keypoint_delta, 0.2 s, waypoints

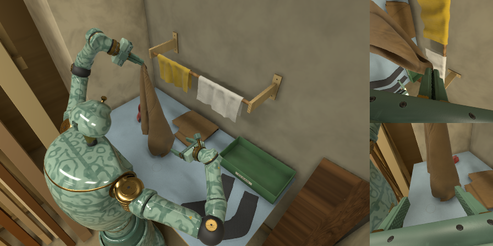R -40 843 695, -65 37 67, 72 0 69, 90. L -223 525 948, 73 64 24, 61 -77 20, 3. Base. Camera 1158, -2 70 71, 100 2 0

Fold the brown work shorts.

R500499500498495500498496500 L496496507510495479503503481 B500500500
